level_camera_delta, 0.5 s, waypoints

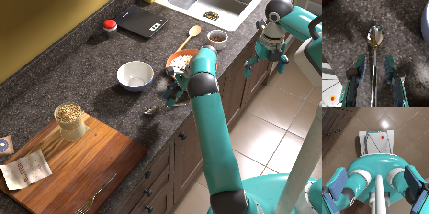R 306 864 880, 0 100 0, 98 0 18, 96. L 10 1124 1012, -61 77 -21, -32 0 95, 34. Camera 2088, -1 76 65, 100 2 0

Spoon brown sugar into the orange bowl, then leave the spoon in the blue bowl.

R500500500 L500531498500501500500
